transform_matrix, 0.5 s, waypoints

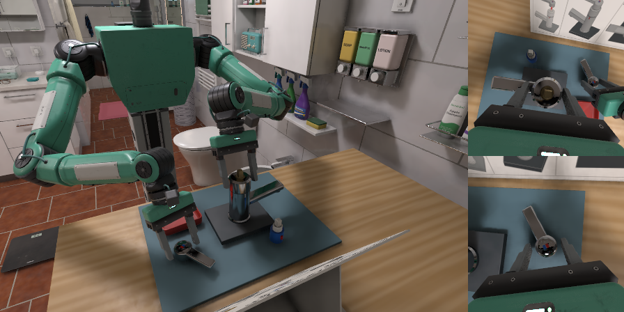R 731 -129 32, 43 8 -90, 18 -98 0, 61. L 699 49 147, 43 -4 -90, -8 -100 0, 69. Base. Camera 1172 -239 531, -76 43 -49, 49 87 1
right matrix: 0.885 0.184 0.427 0.731 0.164 -0.983 0.083 -0.129 0.435 -0.003 -0.901 0.032; gripper: 0.061
left matrix: 0.899 -0.082 0.431 0.699 -0.074 -0.997 -0.036 0.049 0.433 0.001 -0.902 0.147; gripper: 0.069
base: 0.000 0.000 0.000

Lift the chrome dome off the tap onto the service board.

right matrix: 0.885 0.184 0.427 0.710 0.164 -0.983 0.084 -0.132 0.435 -0.004 -0.900 0.079
left matrix: 0.897 -0.090 0.432 0.700 -0.082 -0.996 -0.037 0.048 0.434 -0.003 -0.901 0.145; gripper: 0.046
